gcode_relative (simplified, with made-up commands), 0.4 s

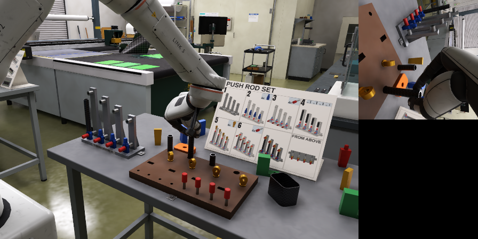R 718 -84 99, 65 0 -76, 0 100 0, 5, tips 21 45 176, 23 80 178, 9 61 94, -14 58 83, -30 58 75. Base. Camera -53 -539 462, 79 51 -33, 55 -83 2

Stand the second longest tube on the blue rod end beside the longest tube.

G91 G1 X0.1 Y-0.1 Z34.4 A0.0 B0.0 C0.0 S0.0
M100 (middle) 0.1 2.3 -4.1
M100 (ring) -0.4 1.4 -2.4
M100 (little) -0.6 1.0 -2.5
